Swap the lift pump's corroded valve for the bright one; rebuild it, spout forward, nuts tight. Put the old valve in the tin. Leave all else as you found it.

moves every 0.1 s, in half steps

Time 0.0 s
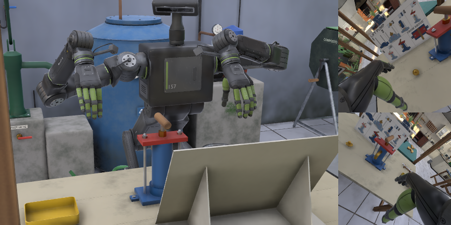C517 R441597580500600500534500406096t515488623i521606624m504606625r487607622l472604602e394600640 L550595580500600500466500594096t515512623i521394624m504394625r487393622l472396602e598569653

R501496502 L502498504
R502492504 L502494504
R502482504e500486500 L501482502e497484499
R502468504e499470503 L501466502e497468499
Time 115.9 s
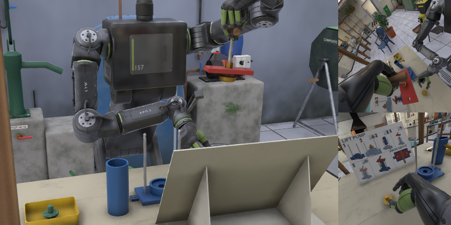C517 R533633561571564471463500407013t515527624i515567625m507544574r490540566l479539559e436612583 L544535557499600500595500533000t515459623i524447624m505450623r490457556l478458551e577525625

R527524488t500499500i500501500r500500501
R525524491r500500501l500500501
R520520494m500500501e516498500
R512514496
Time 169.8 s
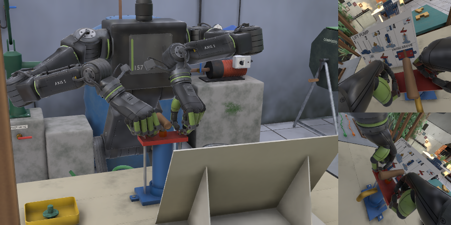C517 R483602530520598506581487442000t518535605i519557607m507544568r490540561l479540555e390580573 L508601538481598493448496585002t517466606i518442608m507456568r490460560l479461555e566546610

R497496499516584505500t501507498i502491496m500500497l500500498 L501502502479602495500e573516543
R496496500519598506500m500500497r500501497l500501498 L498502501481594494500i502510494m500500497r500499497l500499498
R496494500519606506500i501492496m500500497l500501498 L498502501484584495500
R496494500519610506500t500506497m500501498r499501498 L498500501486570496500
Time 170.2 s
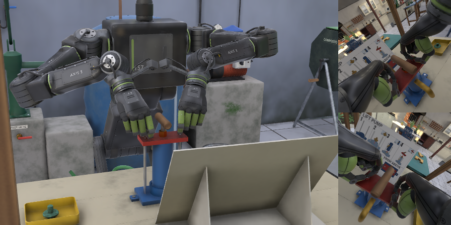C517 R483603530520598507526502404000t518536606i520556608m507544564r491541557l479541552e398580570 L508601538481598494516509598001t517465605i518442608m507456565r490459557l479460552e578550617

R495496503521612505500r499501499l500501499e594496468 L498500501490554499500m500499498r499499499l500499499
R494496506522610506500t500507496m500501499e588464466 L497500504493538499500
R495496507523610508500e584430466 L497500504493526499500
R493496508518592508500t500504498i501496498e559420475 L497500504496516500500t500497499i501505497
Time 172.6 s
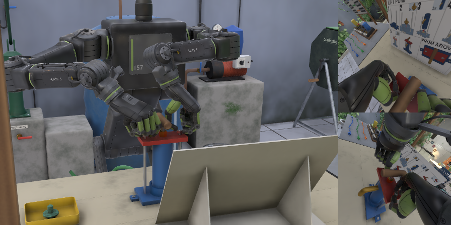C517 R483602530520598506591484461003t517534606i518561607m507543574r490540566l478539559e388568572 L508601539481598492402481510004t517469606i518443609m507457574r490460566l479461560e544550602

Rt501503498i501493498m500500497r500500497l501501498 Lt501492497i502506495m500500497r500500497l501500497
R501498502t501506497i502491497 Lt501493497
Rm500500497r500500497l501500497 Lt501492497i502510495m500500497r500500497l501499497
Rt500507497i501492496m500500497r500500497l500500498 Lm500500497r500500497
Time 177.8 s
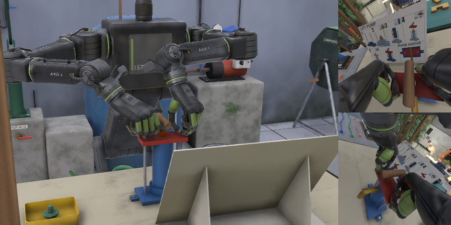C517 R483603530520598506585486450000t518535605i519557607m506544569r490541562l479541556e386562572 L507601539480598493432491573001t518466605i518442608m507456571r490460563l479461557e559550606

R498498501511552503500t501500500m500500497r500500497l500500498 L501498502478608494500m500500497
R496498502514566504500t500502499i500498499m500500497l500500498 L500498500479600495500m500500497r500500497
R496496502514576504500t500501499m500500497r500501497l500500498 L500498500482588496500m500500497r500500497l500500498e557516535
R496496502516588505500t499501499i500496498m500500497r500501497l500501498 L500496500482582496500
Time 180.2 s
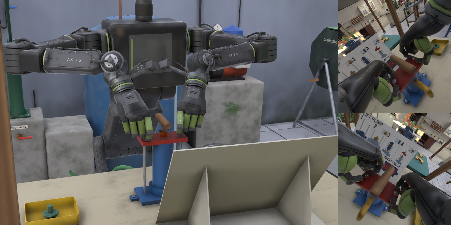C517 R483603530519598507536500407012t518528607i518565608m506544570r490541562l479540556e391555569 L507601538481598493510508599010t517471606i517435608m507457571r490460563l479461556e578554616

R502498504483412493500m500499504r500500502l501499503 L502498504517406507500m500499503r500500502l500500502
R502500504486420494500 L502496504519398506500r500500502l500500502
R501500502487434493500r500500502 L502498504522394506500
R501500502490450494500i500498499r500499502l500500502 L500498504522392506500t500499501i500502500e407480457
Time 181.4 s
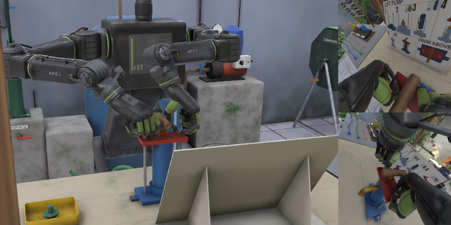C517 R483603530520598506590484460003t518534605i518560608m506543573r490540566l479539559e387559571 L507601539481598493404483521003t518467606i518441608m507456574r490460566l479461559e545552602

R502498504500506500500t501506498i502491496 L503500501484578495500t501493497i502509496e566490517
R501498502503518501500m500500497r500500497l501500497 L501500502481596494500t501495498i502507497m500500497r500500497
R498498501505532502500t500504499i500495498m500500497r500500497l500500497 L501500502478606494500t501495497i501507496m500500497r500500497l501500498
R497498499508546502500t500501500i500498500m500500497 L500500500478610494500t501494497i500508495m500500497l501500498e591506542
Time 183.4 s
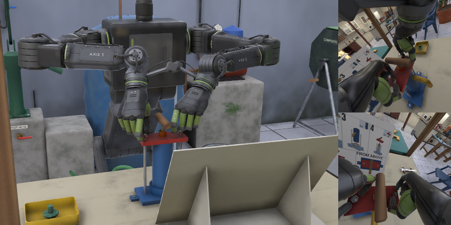C517 R483603530519598507487509401011t518528606i518565607m506544568r490541560l478540555e404551564 L507601538480598493538514591009t518470606i519436608m507456565r490459558l478460553e580556618

R500498504478388494500m500500506r500499505 L500500504510450501500m500500506r500502503l501501504
R500498504478396494500m500499505r500500504l501500502 L502498504514434504500t500500501m500500506r500501505e480502484
R502498504481406494500r500500504 L504496503516422505500t500501501m500500506l500501504
R502498504486414494500m500500502r500500502l500500502 L502498504516410505500l500500503
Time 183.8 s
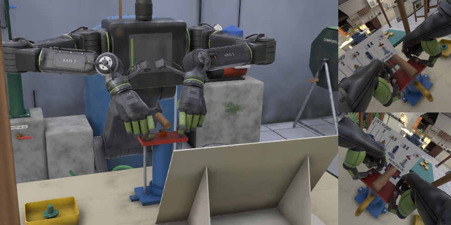C517 R483603530519598507556495417010t518529606i517565608m506543574r490540565l479539557e389555570 L507601538480598494488504599009t517470606i518435607m507457572r490460563l479461557e576555615

R502500504486420494500r500500502l500500502 L502498504518402504500m499500503r500500502
R501500502486432494500 L502496504521394505500r500500502l500500502e419486455
R501500502488448495500 L500496504522392506500e408478456
R502500504493460495500t499504501i501495500l500500501 L498498505522390506500t500495500i500505500r500499502
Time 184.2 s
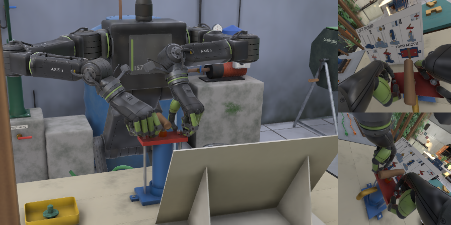C517 R483602530519598506586486450009t518530606i517565608m506543574r490540566l478539559e386557572 L507601538480598493422489562010t517471606i518435607m506457574r490460565l478461559e561552607

R502500504495470496500 L500496504523388506500e396492467
R502500504496482497500i501495500e500504500 L499498507521408505500
R502502504497492499500t499502500i500495500 L498498505513448502500t500498500i500505500
Ri500500499 L500498504504480500500i500505500
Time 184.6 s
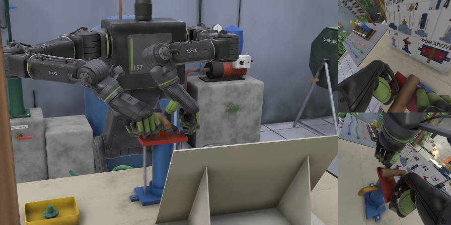C517 R483602530520598507590484460002t518534606i518560609m506543574r490540566l478539559e387558571 L507601539481598493402482511002t517466606i518440608m506457574r490460566l478461560e544551602

Rt500498500i500499499 Lt500501500i500501500
Rt501500499i501496498m500500499r500500499l501500499 L500498504t500500499i500502498r500500499l501500499
Rt501503498i501493497m500500497r500500497l501500497 Lt500496497i501505496m500500497r500500497l501500497
Rt501506497i501491496 Lt501494496i502508495
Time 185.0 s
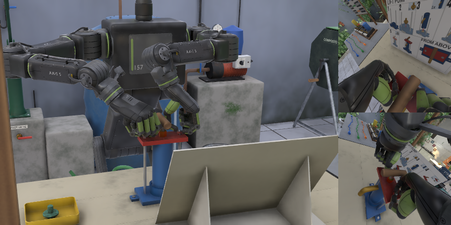C517 R483603530520598506590484460002t518534605i518559607m506543573r490540565l479539558e387558571 L507601539481598493402482510002t518466606i518441608m506457573r490460565l479461559e543551601

Rm500500497r500500497 Lt501497498i501505497m500500497r500500497
Rt501506498i502492496m500500497r500500497l500500498 Lt501496498i501507497m500500497r500500497l501500497
Rm500500497r500500497l500500498 L501498502497514499500m500500497
Rt500506499i501493497m500500497r500500497l501501498 L501498502492542498500t500495498m500500497r500500497
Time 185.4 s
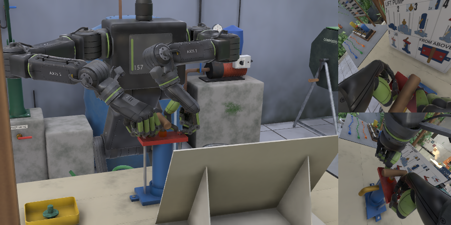C517 R483603530520598507590484460000t518536604i519557607m507544569r490540561l479540555e387558571 L507601539481598493403483518002t518466605i518441608m506457569r491460561l480461555e544551602

R500496500500504500500i501493497m500500497r500500497l501501498 L503498501485572497500t501494498m500500497r499500497l500500498
R500496500503516501500m500500497l500501498 L503500501482594496500i502508496m501500497l500500498
R499498498505530502500m500500497r500501497l500500498 L502500499481606494500t501493497m501500497r500499497
R497498499508544502500 L500500500478610494500i502509496m500500497r500499498l500499498e590504540
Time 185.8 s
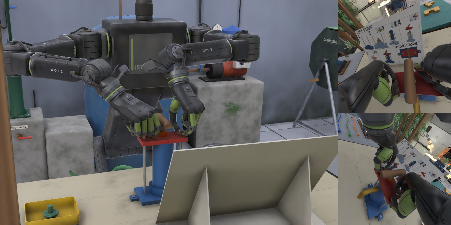C517 R483603530519598507586486450000t518537605i520556607m507544566r490540558l479541553e386557572 L508601539481598494431491572001t517466605i519442608m507456565r490460558l479461553e561552607

R497498499509556504500t501507497i500492496m500501498l500501498 L500500500478604494500m500499498
R496498497511568503500 L498500501481590494500m500499498r499499499
R496496497513576502500m500501498r499501499 L497502499484580495500i501509495m500499499l500499499
R494496497515588503500 L497502499486574496500e540512528
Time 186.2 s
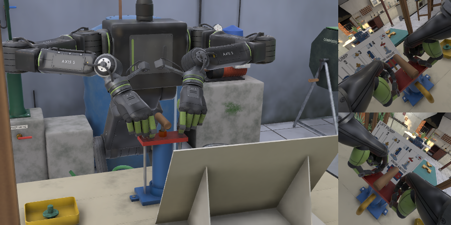C517 R484603530520598507548497412000t518537605i519556607m507545563r490541557l478542551e388555571 L508601538481598493500507600002t517465605i519442609m507455563r490459557l478459551e575554615

R494496497516600505500 L497502499486572496500r500498499
R495496498519608506500r500502499 L497500499487562498500
R493496499519610506500e589482468 L497500499490546499500
R493496499520612507500 L497500499493532499500
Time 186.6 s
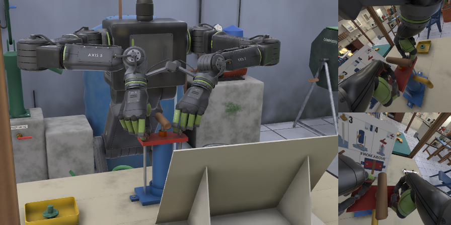C517 R484603530520598506472512405000t519536606i519556607m507545562r490543556l478542551e403552564 L508601538481598493540515591002t517465605i519442609m506455563r490457556l478459551e580556618

R494496501520612507500i501493497 L496500500495524498500i501508495l500499500
R495496503516586505500t500503498i501497498 L496500500497514499500t501497499i500504498
R494496506508544502500t500500499i500501500 L496502500500506500500t500501500i500499500l500501500
R494496506500496500500t500497500i500503500e500496500 Lt500503500i500497500l500501500
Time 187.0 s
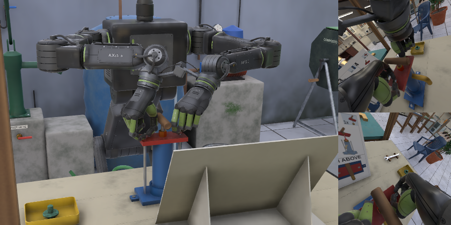C517 R484603530520598506430518431000t519536606i519556607m507545562r490543556l478542551e418552561 L508601538480598492548516586002t517466605i519442608m506455563r490457556l478458551e581558619

R496498505492456498500t499495502i499504500e469492505 Lt500505500i500495500
R496498502486424496500t499493502i499507500m500499503r500499502l500499502 L496500502502492499500t500505501i500495500e498490496
R496498502481402494500t499493502i499507500m500499506r500500504l500499503 L499498503504480500500t500503500
R499498503478390494500t498494500i499506500m500500507r500497505l501497504 L499496503508466502500t499500500i500497500
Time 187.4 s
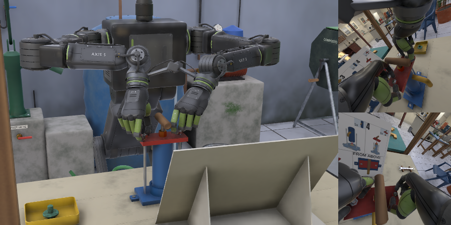C517 R483603530520598506471512405010t518529608i518563607m507544565r490542558l478541552e406551563 L507601538481598493543515589010t517471606i519437608m506455563r490457556l478459551e580556618

R502500504478388494500t499500499i500502500m500500506r500498506l501499505 L499500503511454503500t500499500m500500501r500500501l501500501
R504498503480394493500m500500506r500500504 L502498504511440503500i499499500m500501505r500500503l501501503e483504486
R502498504481404494500t500502499r500500505l500500504e443504529 L504496503514426504500m500500506r500502506
R501498502483410493500t500504499i500496499m500500502r500500502l500500502 L504498503516414505500m500500506r500504505l501501506
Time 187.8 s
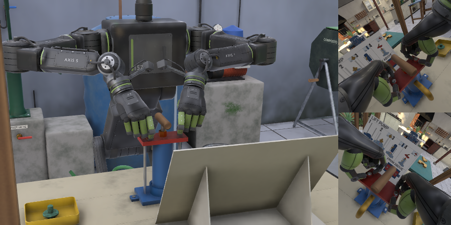C517 R483603530519598507552496415010t518529606i518565607m507544573r490541564l479539558e390554570 L507601538480598493493506600009t517470606i518435608m506456568r490458560l478460553e577556616

R501500502486418494500t500506498i501494498m500500497r500500498l500500498 L502498504519404506500m500500506r500502505
R501500502486428494500 L500498504521396505500m500501505r500501505l500500503
R501498502488444495500t499498501i500502501m500500502r500500502l500500501 L500498504522392506500r500499503l500500502e413484456
R503498501491458496500t499500503i499502502r500499504e499508498 L500496504522390506500t500496501i500506500m500500502r500500502l500500502
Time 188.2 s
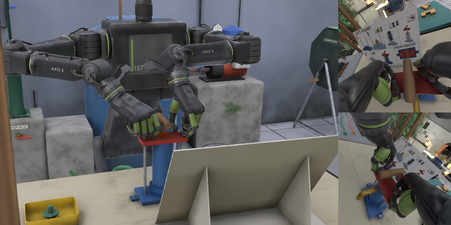C517 R483603530519598507585487449004t518534604i518562607m507543572r490541564l479539557e386556572 L507602538480598493427490567009t517470606i518435608m506457573r490460565l478461558e562553607

R504496503494470497500t499497502i499500501r500499503 L501496506523390506500r500500501
R502498504495480496500t500501500i501495498m500500499r500500499l501500500 L499496507523398506500t500496500e402490473
R502502504499490498500t500504497i501492496m500500497r500500497l501500497 L499500507515434503500i501506500
R502500504500496500500t500506498i501492497r500500497 L500496504505472502500t501501499i501502499e469492494
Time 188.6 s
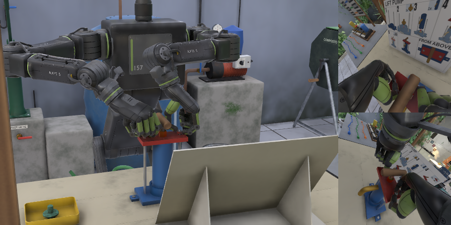C517 R483603530520598507590484460002t518535604i518559606m507544572r490540564l479539557e387558571 L507601539481598493403481512002t517466606i518441609m507456574r490460566l479461559e545551602

Rm500500497r500500497 L502498504503492501500t501499498i501505497m500500498r500500498l500500499
Rt500505499i501493498m500500497r500500497l500500498 L500498504499506498500t501495497i501507495m500500497r500500497l501500497
Rt500506498m500500497r500500497l500500498 L499498503494534497500t501494497i501507495m500500497
R499500503500502500500t500507497i501493497m500500497r500500497l500501498 L499498503486564496500t501492497i502509496m500500497r500500497e555490514
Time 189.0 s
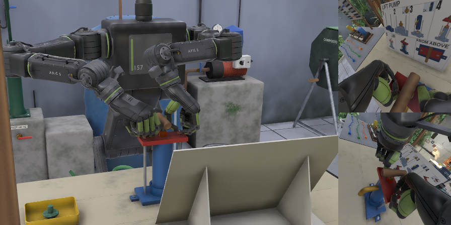C517 R483603530520598506590484460001t518535605i518559607m507544569r490540561l479539555e387557571 L507601539481598493404483521002t518466605i518442608m507456571r490460563l479461557e546550602

R501500502503512501500i501492497m500500497r500500497l500501498 L501500502482588496500m500500497r500500497l500500498
R501500502504526503500 L503500501481604494500i502510495m500500497l500500498
R499500503506540503500m500500497r500501498l500501498 L500500500480610493500t500493497m500500497r500500497l500500498
R498500501511552503500 L500502500478608494500m500500497l501499498
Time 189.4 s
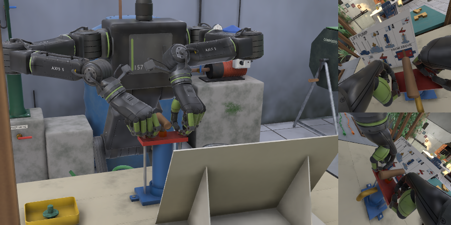C517 R483603530520598507580488441000t517536605i518558607m507544565r491541558l478541552e386556572 L508601538481598493450496586001t518466605i519442609m507456567r490460560l479460554e564550608

R498498501512564505500 L498502501481594494500m500500497r500499497l500499498
R497498499514574504500t501506498m500501498r499501499l500501499 L498502501484582495500
R497498499514584504500 L498500501485576497500m500500497r500499498l500499498e543516529
R497496499516594505500 L498500501485572497500
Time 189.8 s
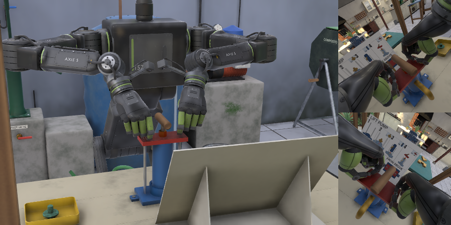C517 R483603530519598507536499407001t518535605i518558607m507545563r490542557l478542551e390553570 L507601538481598493509509599001t517465605i519442609m507456564r490459558l479459552e577554616

R498496501518604504500t501507497r500501499 L498500501487566498500
R500496500519608506500e587478467 L500500500490552499500t502494498m500499499r499499499l500499499
R500496500521610505500 L500500500492538498500
R501496502522612506500 L498500501495526498500
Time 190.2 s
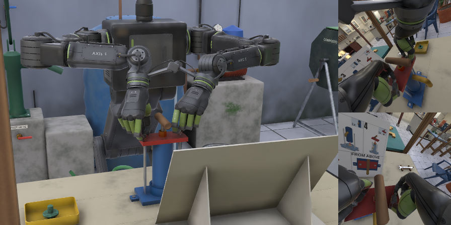C517 R483603530521598506459514410001t518534606i519557607m507545563r490542556l478542551e406550563 L508601538481598493543515589002t517466605i519442609m507455563r490458556l478458551e580557618

R501496502519596506500 L497502499496518500500r500498499e499504498
R501496502512558505500
R499498503505522502500 L498502501
hold
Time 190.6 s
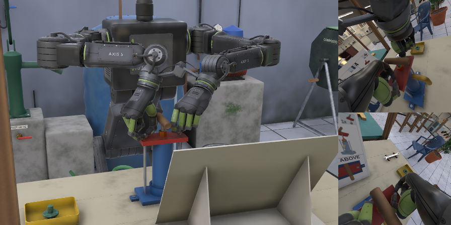C517 R483603530520598506429519432001t518535605i518557608m507545563r490542556l478542551e418550561 L507601538480598492548516586002t518466606i519442609m507455562r490457556l478458551e580557619

L498502501502500499500
R499498503500500500500
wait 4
R498500501
hold
hold
Rt501505498i501496498 Lt501496498i501506496
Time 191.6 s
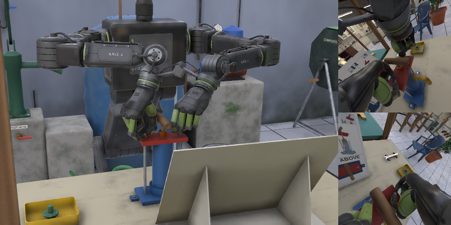C517 R483603530520598506429519432001t518535605i518557608m507545563r490542556l478542551e418550561 L507601538480598493549516586002t518466606i519442609m507455562r490457556l478458551e580557618

R498500501500496500500t500501500i500499500 L499502503t500499500i500501500
R498500501495470498500t500498500i500502500 Lt500502500i500498500
R498500501489440497500t500496501i499504500e450494509 L499502503502496499500t500505501i500496500
R498502501484414495500t500494501i499507500m500500502r500499501l500499501 L499502503503486501500t500507501i499492500m500500502r500501501l500501501
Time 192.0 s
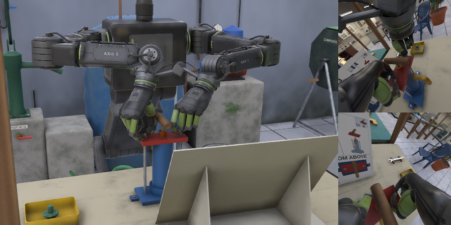C517 R483603530520598507446517418004t518533606i518559608m507545563r490542556l478542551e413549562 L507601538481598493548515586005t518468606i519440608m507455562r490457556l478458551e580557618

R499500503481398494500t500494502i499507500m500499506r500497503l500500503 L499498503505476502500t500503500i499493499m500501506r500501502
R499500503478390494500t499495501i499507500r500498506l500499504 L501498502507462501500i499496499m500502507r500502506l501502505
R501500502478388494500t499500500m499500506l501497504e413518533 L501498502510448501500t500499500i499500500m500501507r500501504l500501503
R501500502481398494500t500502499m499500506l501498505 L501498502512434505500m500500506r500501507l501502506e480506484
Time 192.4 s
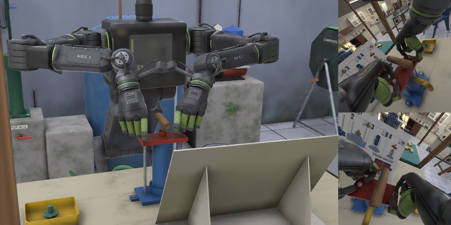C517 R483603530519598507520503402013t518527607i517567607m507544569r490540561l478540555e394552567 L507602538481598494523511597010t518471606i518434608m507457570r490459560l478460554e579554617

R502500504483408493500t500503499i500498500r500500505l501499504e448506526 L502498504514420506500i500501500r500501505
R502500504486416494500t500505498i501494498m500500501r500501502l500500501 L502500504519410506500l501501504
R501502502486422494500t500507498i501491497m500500497r500501498l500501498 L502496504519400506500
R500502500487434493500i501492497r500500497l501500497 L500500504521394505500m500500501r500500501
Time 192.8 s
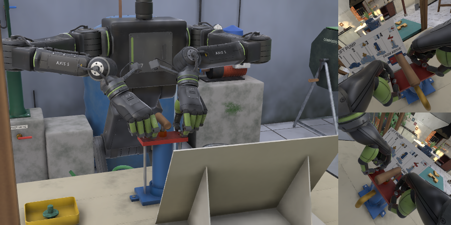C517 R483603530519598507569492428007t518532605i518564607m506544572r490540564l479539558e387554571 L508602538480598494469500595010t518471606i518435608m507457573r490460565l479461559e570554611

R500500500490450494500t499496502i499502502m500500502r500500502l500500502 L500496504521392505500e406484455
R501498502492464498500t499495502i500502502m500500504 L500496504523390506500t500495500i500505500
R501500502495474498500t499499501i500499500m500500502r500500502l500500502e503506496 L500496504523390506500
R503500501496484497500t499504499i501493497m500500497r500500497l501500497 L497496506519412506500i500505500
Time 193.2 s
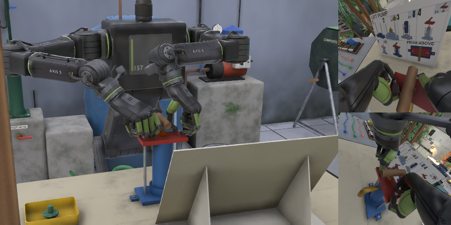C517 R483603530520598506589485457006t518532605i518562607m506543573r490540565l478539559e387556571 L507601538480598493407484533005t518467606i518439608m507457574r490460566l479461559e550552603

Rt500506499i501492497r500500497l501501497 L498498505511450503500i501505500e449494489
R503500505500498500500t500506499i501493498m500500497r500500497 Lt500499500i500501500
R503500505i501493498m500500497r500500497l500500498 L502496504500496500500t500502500
Rt500506498m500500497l500500498 L500498504497516499500t500500499i500503498m500500499r500500499
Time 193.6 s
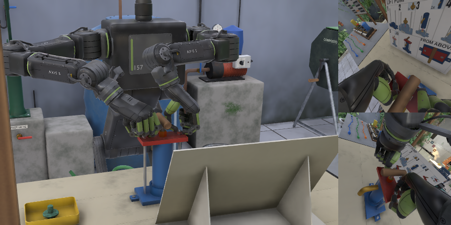C517 R483603529520598506590484460001t518535605i518559607m506543569r490540561l479540556e387557571 L507601539481598493402481511002t518466607i518441608m507457574r490460566l479461559e544551602

Ri501492497m500500497r500500497l500500498 L502500504492546498500t500496497i501506496m500500497r500500497l500500498
R502502504503506501500t501507497m500500497r500501497l500501498 L503500501486574496500t501493496i502508495l501500497e567494519
R502502504504516503500m500500497l500501498 L503498501481594494500t500496498i501507497m500500497r500500497
R500502504506532503500 L503498501478606494500t501494498i502508497m500500497r500500497l501499497e589494534
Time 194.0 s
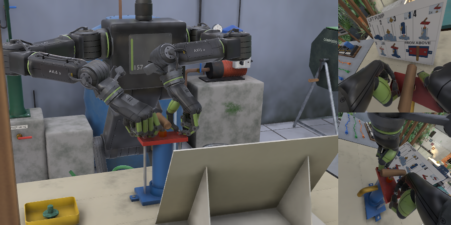C517 R483603529520598506588485456001t518535605i518559607m506543565r490541558l478541553e387556571 L507602539481598493419488557002t517466605i519441607m507457571r490460563l479461557e557550605

R500502504508546502500m500501498r499501498l500501498 L501500502478610494500t501493497i501509496m500500497r500500497
R499502503511558503500 L500500500479602495500m500500497r500500497l500500498
R501500502514566504500 L500500500482588496500t501492497m500500497r500500497l500500498
R500498500514574504500m500501499r500502499 L500500500484578495500i502509495m500500497l500500498e545516528
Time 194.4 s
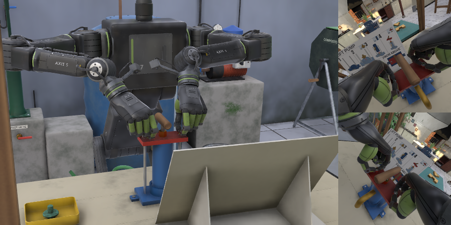C517 R483603530520598507564492424001t518535605i518558607m506544563r490542556l478542551e387553571 L508601538481598493479503598001t517466605i518442608m507456567r490460560l479461554e573552613

R500498500514584504500 L500500500486572496500
R500498500516596505500 L498500501486570496500m500500497r500499498l500499498
R500498500519606506500e579482466 L498500501487562498500e519512515
R500496500520610507500 L498502501490548499500
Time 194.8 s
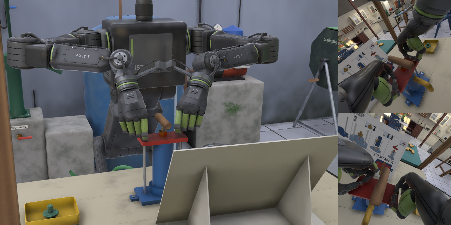C517 R483603530521598507502506400002t518535606i519557607m506545562r490543555l478542551e398550566 L508601538481598493530512595001t517465605i519442608m507456564r490459557l479460552e580555618

R500496500520612507500e602482470 L498500501493534499500m500499499r499499499l500499499
R501498502522612506500 L498500501495524498500t502493497
R501498502517586507500t500504499i500497499 L498500501497514499500t501497499i501505498
R501498502509544504500t500499500i500501500 Lt499500500i500499500m500501501r501501500l500501501
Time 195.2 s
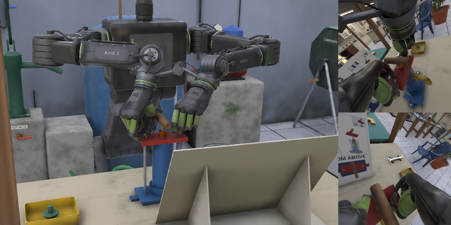C517 R483603530521598506438518424002t518535605i518557607m506545562r490543555l478542551e417548561 L508601538481598493547515587002t517466605i519442608m507456563r490458556l478459551e580557618

R498500501500496500500t501497501i500502500 L498502501500502500500t500502500i500497500
R498500501493456499500t501495501i500504500e464498506 Lt499505500i499495500
R498500501486424496500t500495502i499505500 L498500501500492500500t500505501i499495500
R498500501484402495500t500497501e417504520 L499496503503480501500t500503500i499496500m500500501r500500502l501500501
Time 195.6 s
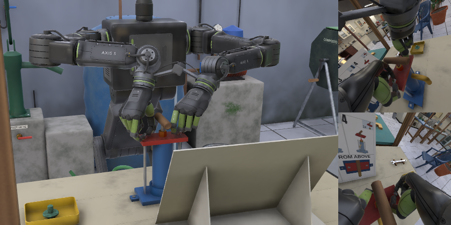C517 R483603530520598506454515412008t518530607i518560607m506545562r490543555l478542551e411548562 L507602538480598493547516587007t517469605i518437608m507457564r491459557l478460552e580557618

R499500503481392494500t500499499 L500498504507468501500m500500502
R500500504480390493500i500502500 L500498504511454503500m500500504r499500503l500500502
R501500502481396494500 L501498502511440503500t501500501m500500506r499500504l500500503e484494488
R501498502481406494500i500501500e446508527 L502498504514428504500m500500506r499500504
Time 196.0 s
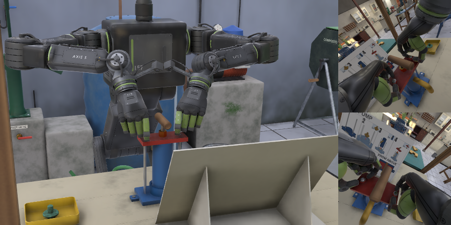C517 R483603530519598507530501405010t519529606i518563607m506545562r490543555l478542551e392552568 L507602538481598493516510598009t517470606i518435608m507457568r490460560l478460554e579554617

R501500502486416494500 L502498504516418505500m499500505r500500504l500500503
R501500502486424496500i500499500e475504513 L502496504516408505500i500500499r500500504l500500503
R501502502488430495500t499500501 L501496502519402506500m500500502r500500502l500500502
R500502500490444494500 L501498502521396505500r500500502l500500502
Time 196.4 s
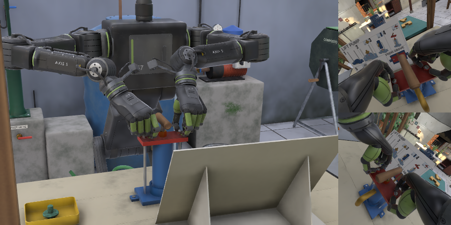C517 R483603530519598507577490437009t519530605i518563607m506545562r490543555l478542551e387552571 L508602538480598493453497588009t518470607i518435608m506457573r490460565l478460557e568552610

R500502500493456495500t498503502i500497501m500498511r500497510l501497509 L498498505523392506500t500495500i500505500m500500501l501501502e405490458
R501502502494468497500t498503502i500496501m500498512r500497511 L498498505522390506500
R502502504496478497500t498503502m500499510r500498509 L500496504522394506500r500500501
R502504504499488498500t499502501i500501500 L498498505516426505500i501505500
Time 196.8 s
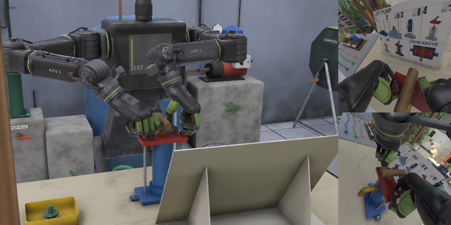C517 R483602530520598506590484458003t518534606i518560608m506543573r490540566l479539559e387555571 L507601539480598492405483526003t518466607i518439608m506457574r490460566l479461559e548552602

Rt499499500i500498499 L500500504508466502500t500504500i501505500
R504504503t500501499i501494497m500501498r500500498l500501498 L502500504503490501500t500503499i500501499
Rt500504498i502491496m500500497r500500497l501500497 Lt500499498i500503497m500499499r500500499l500500499
Rt500506498m500500497 Lt501494497i501505496m500500497r500500497l500500497
